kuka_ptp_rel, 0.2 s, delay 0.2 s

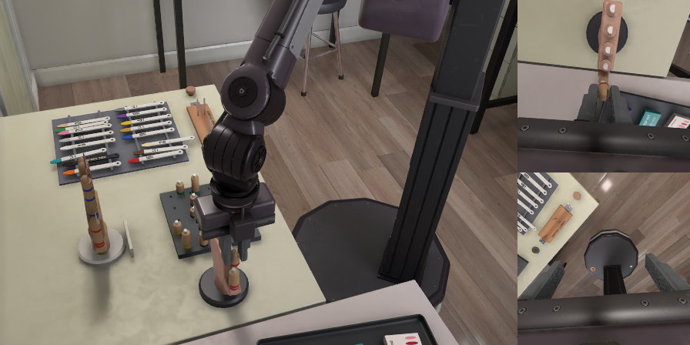R joints 156 -5 -135 97 -28 59 -161, 442 36 1143, 0 0 -100, 0 -100 0, 110. L joints -8 130 -76 89 -4 40 -131, 152 716 944, 0 0 -100, -74 -67 0, 16. Torso joints 738. Base. Camera -82 1253 1626, 26 -71 -66, -93 -37 3

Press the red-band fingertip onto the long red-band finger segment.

L: PTP_REL {A1 -0.45, A2 -1.24, A3 0.38, A4 -0.31, A5 -0.01, A6 -0.97, A7 0.03}
L: GRIP(0.4)
